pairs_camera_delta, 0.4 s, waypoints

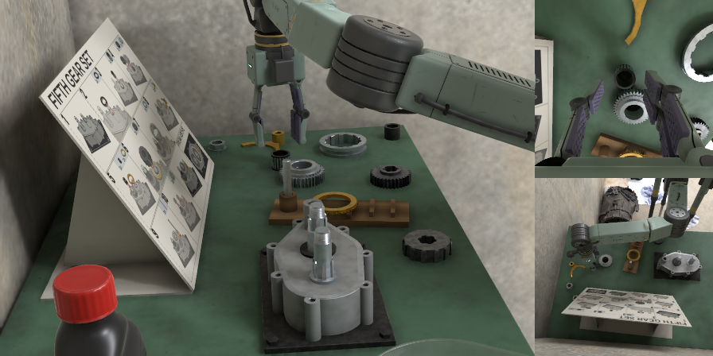R 19 -74 1364, 5 92 40, 96 -16 24, 53. Base. Camera 527, -5 -92 -39

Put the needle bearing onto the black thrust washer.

position x=+3 y=+29 z=+15 rotation rx=-0.4 ry=-0.3 rz=-0.5 | base forward=+0 left=+0 turn_left=+0.0
